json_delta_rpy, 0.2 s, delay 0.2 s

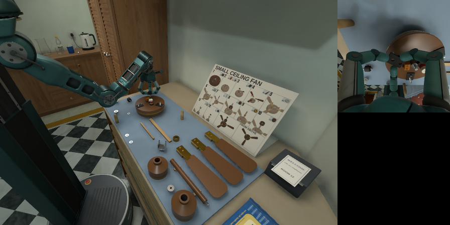R 468 325 89, 0 0 -100, -2 -100 0, 30, tips 0 -21 135, 21 12 136, -21 12 136. Base. Camera 536 -562 566, 4 81 -58, 100 -7 -2

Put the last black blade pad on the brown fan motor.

{"arm": {"position": {"x": 0.1, "y": 0.1, "z": -3.8}, "rotation": {"roll": -0.2, "pitch": 0.0, "yaw": 0.2}, "grip": 0.10}}
